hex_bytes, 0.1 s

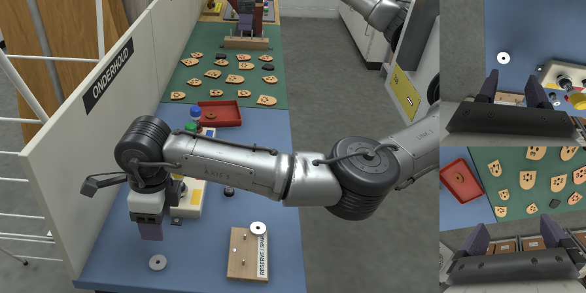R 86 366 1125, 0 100 0, 11 0 99, 94. L -112 507 437, 0 100 1, 9 -1 100, 51. Camera 608, 1 61 79, 100 -1 0

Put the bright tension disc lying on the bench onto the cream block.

8008008008008008000008047B28AE80A7FC80B74D
